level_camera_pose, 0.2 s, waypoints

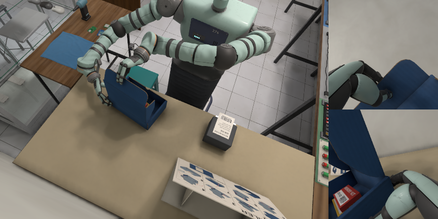R -173 861 522, 90 41 -18, -19 -1 -98, 81, tips 12 -11 103, 18 90 104, 3 89 105. L -114 643 457, -40 68 -62, 37 74 57, 0, tips 12 -32 104, 18 -42 105, 1 -42 104. Base. Camera 905, 8 88 47, 100 -9 0
R457715381590541482481499402081t500500500i500500500m500500500 L471661364460568438537574557000t500500500i500500500m500500500 B500500500

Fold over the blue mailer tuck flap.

L473663366455555430530584546000t505467480i497522487m503510494
